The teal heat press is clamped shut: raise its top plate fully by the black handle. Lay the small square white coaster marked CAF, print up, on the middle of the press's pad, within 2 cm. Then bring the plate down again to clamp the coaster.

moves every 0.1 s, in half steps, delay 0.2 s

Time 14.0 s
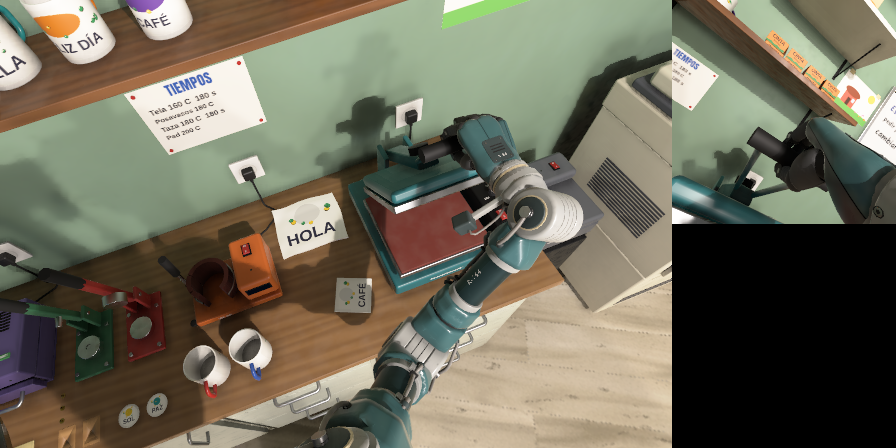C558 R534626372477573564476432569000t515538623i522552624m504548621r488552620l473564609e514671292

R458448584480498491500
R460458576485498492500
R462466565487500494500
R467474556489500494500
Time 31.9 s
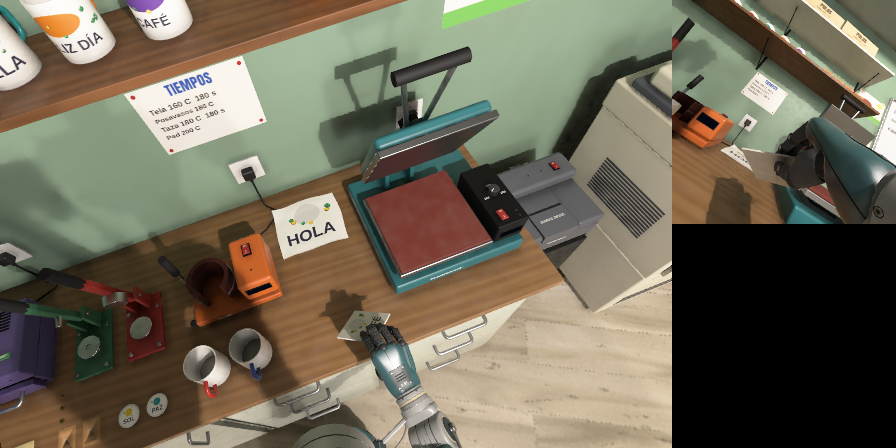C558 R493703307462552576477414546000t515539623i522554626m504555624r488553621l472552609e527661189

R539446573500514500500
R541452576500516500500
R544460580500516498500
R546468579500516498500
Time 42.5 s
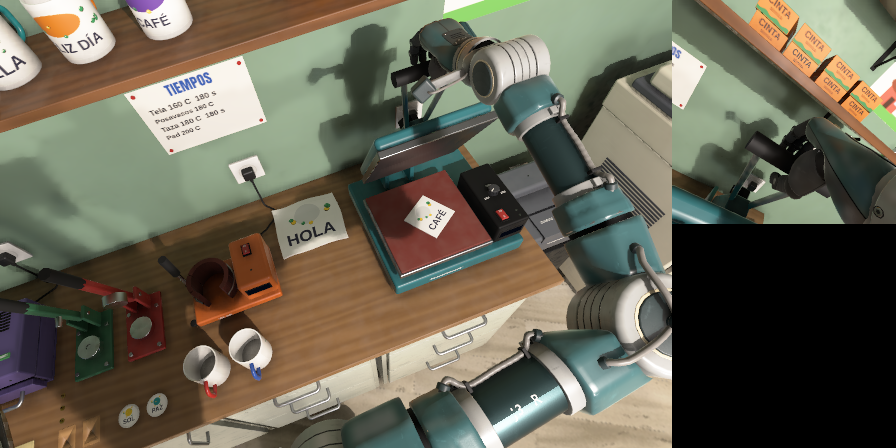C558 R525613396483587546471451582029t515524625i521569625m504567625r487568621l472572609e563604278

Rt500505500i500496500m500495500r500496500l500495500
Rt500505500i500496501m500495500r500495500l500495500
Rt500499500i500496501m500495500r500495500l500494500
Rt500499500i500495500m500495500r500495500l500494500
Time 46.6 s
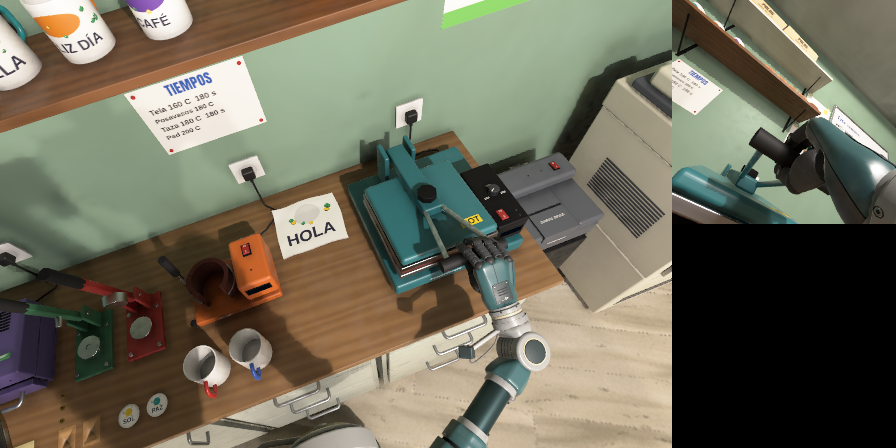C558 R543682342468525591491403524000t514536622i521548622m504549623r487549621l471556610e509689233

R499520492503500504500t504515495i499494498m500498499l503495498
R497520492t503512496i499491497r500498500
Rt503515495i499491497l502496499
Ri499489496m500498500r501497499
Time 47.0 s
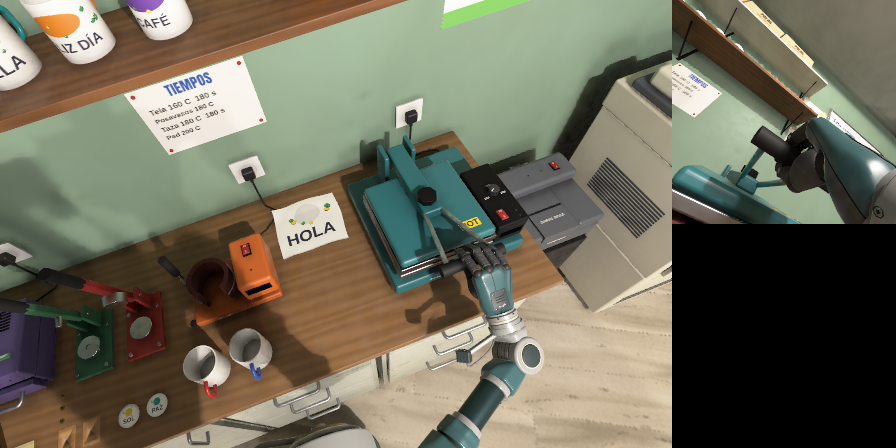C558 R543685342467520592492402519000t515540622i521552624m504548623r487549622l471559610e508690236

Rr501496498
Rt502513495l502495499
R497514494t501506498i499494498m500499499r500498499l501498499
R499512494494502501500t500499500i500499500m500500499r500501501l500499500
R499508492i500501500m500502500r500502500l500501500
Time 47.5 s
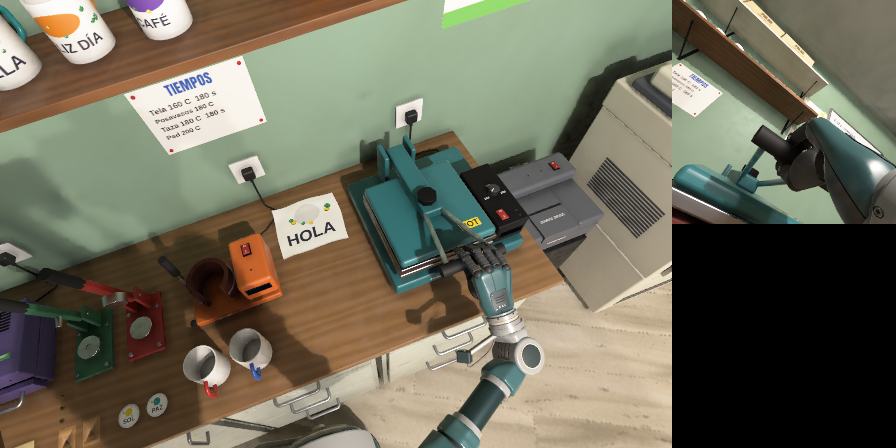C558 R544685342467521592492402520000t514541622i521554625m504548623r487549622l471560610e508690236

Rt500498500i500500499m500502500l500501500
R499504494t500498500i500500499m500503500r500501499l501501499
R499500494498500500500t500497500i500501499m500504500r500502500l501501499
R499496494498500500500t500489501i500510499m500514501r501510499l502508499e509496492
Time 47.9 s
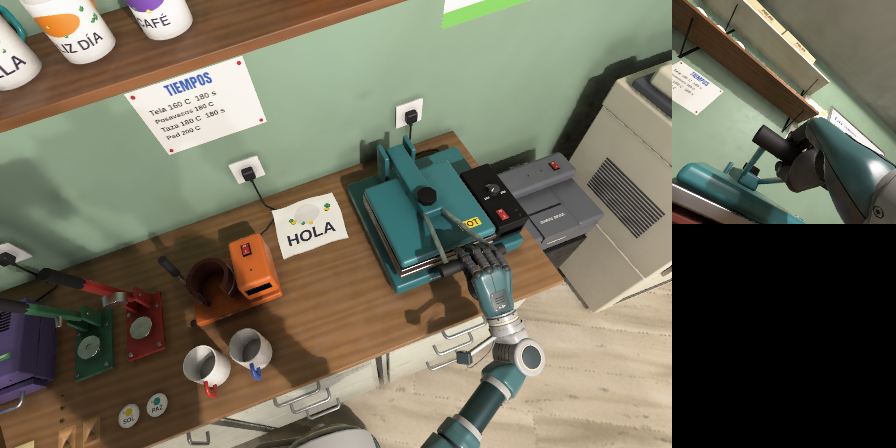C558 R543685341468523592492403522000t514539622i522558626m504550623r487553622l470564611e508690234

R501494494t500482502i500518499m500520502r500524500l503512499
R501492496t500478502i499520500m500522502r501526499l501515499
R500492498t501478501i499518500m500517501r501522499l501513499
R501494494t501484500i500511500m500515500r501512499l501510500
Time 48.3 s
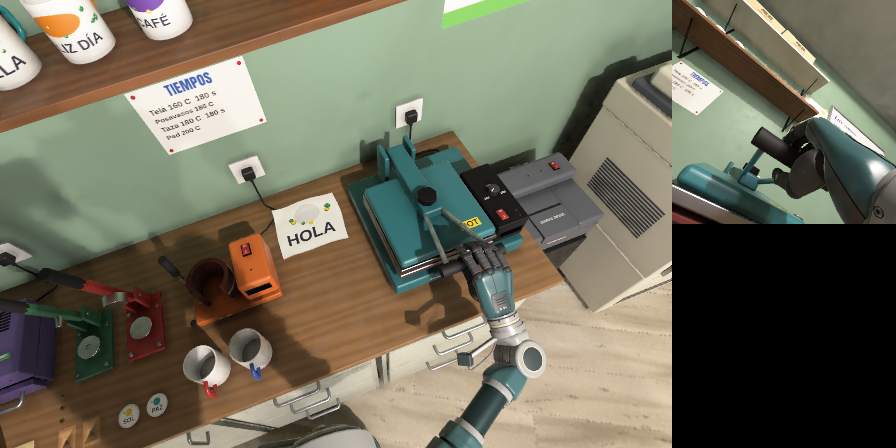C558 R544685340468524592492403522035t514522624i521574625m504570625r487574622l472576609e509689233

R503494483t500492500i500506500
R507490470t500499500
R513486459l499502500
R517482446
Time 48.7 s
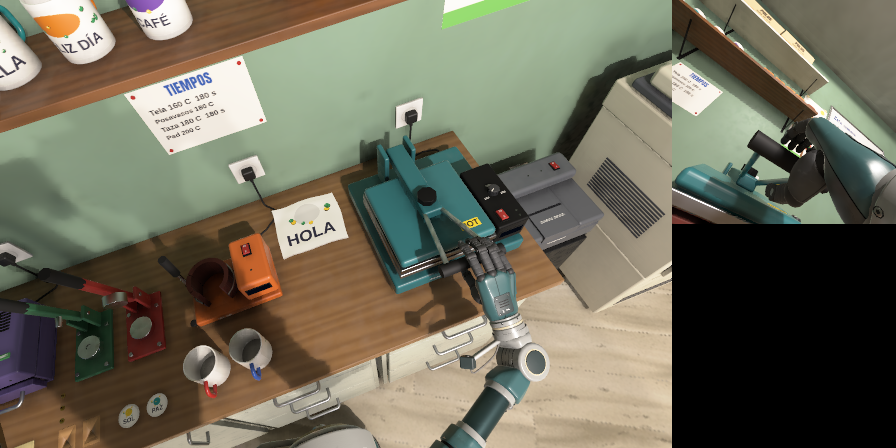C558 R545683337468524592492403523063t515507624i521585625m504585625r488586621l473587609e509689230

R520478438
R519476436e509488456
R520476438e511486458
R517478446e508488464
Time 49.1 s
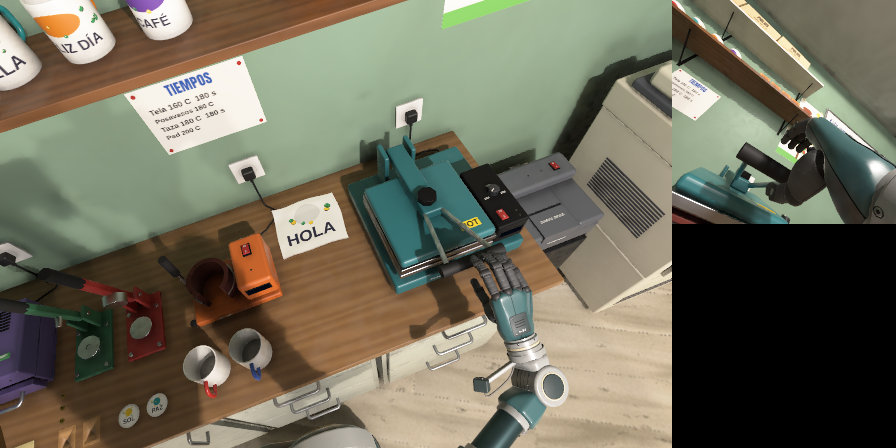C558 R549679325468524592492403523062t515508624i521585625m504585625r488586621l472588609e510687222

R513480455
R507486472
hold
R498498500
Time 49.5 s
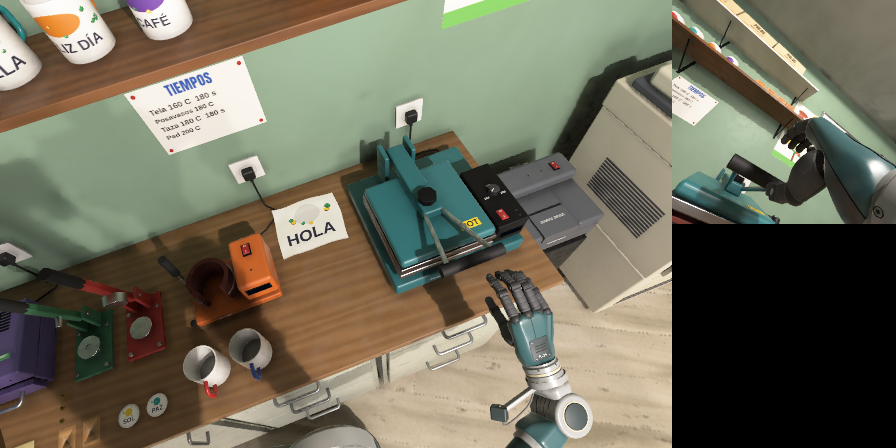C558 R553675315468524592492403523062t515508624i521585625m504585625r488586621l472588609e510685215

hold
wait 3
R496502503
hold
hold
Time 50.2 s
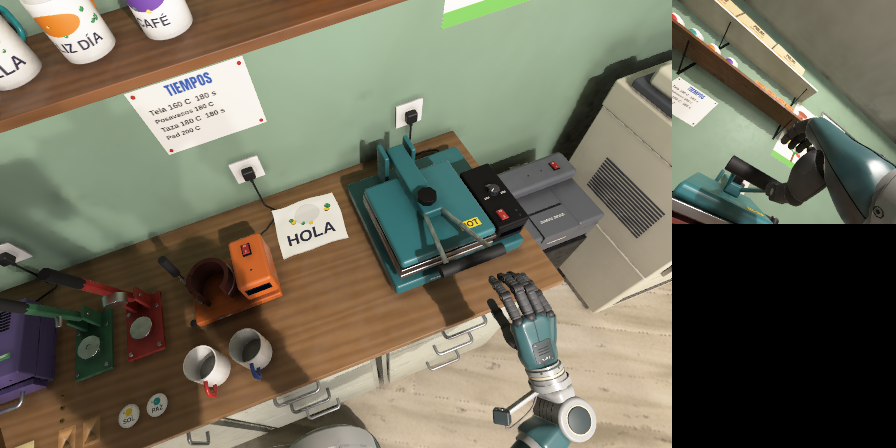C558 R553675315468524592493403523062t515508624i521585625m504585625r488586621l472588609e510685215

hold
hold
hold
hold
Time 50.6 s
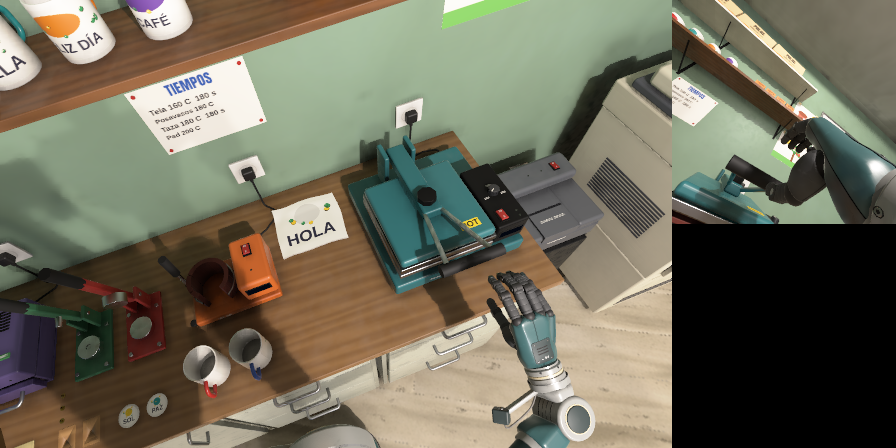C558 R553675315468524592493403523062t515508624i521585625m504585625r488586621l472588609e510685216

hold
hold
hold
hold
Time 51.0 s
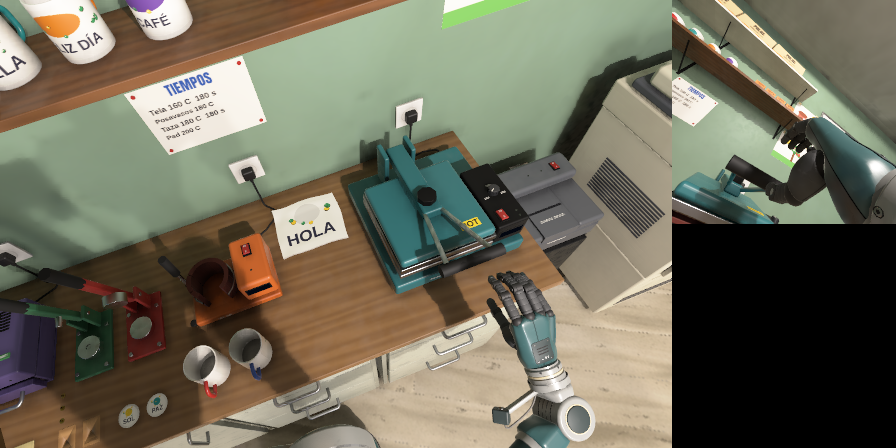C558 R553675315468524592493403523062t515508624i521585625m504585625r488586621l472588609e510685216

hold
hold
hold
hold
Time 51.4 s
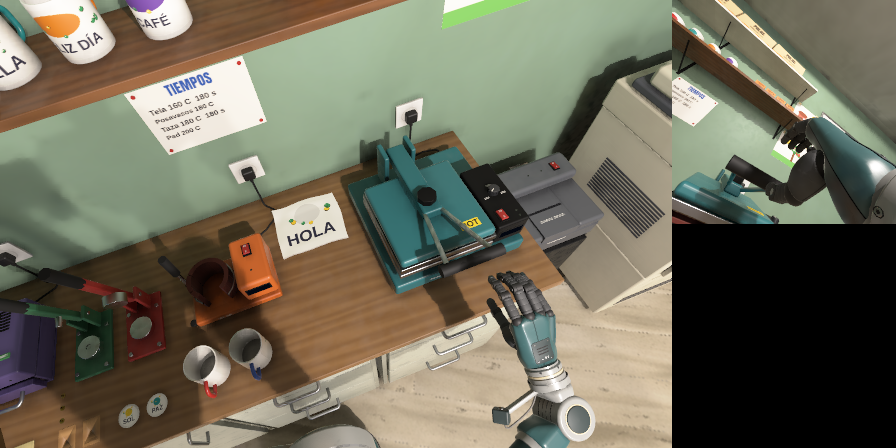C558 R553675315468524592493403523062t515508624i521585625m504585625r488586621l472588609e510685216

done
